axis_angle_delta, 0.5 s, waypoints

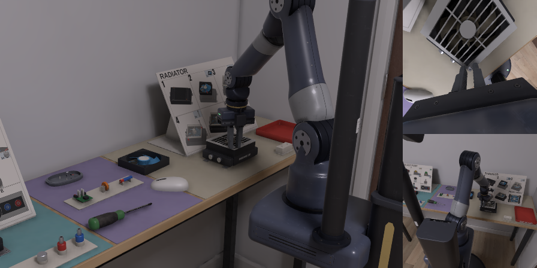R 412 -149 78, 0 0 -100, -56 -83 0, 16. Base. Camera -452 1210 692, 56 -76 -34, -80 -60 3

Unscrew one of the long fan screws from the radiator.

position: 0.0 0.0 0.0; rotation: 0.00 0.00 -1.00 67.9
base: 0.0 0.0 0.0
